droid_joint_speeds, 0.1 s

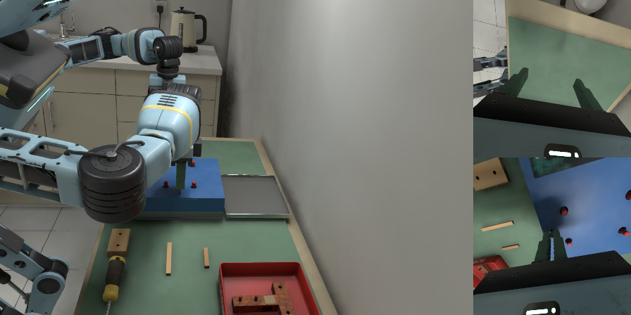R joints 116 26 -80 101 -92 99 -105, 496 -87 910, 0 1 -100, 2 100 1, 8. L joints 124 64 -83 115 -85 98 -39, 459 319 940, 1 0 -100, 100 -1 1, 90. Torso joints 358. Base. Camera 468 -926 1393, 17 88 -43, 99 -14 9

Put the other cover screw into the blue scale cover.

[-0.03, 0.00, -0.02, 0.00, -0.03, -0.03, 0.00, 1.00, 0.00, 0.00, 0.00, 0.00, 0.00, 0.00, 0.00, 0.18, 0.000, 0.000, 0.000, 0.00]
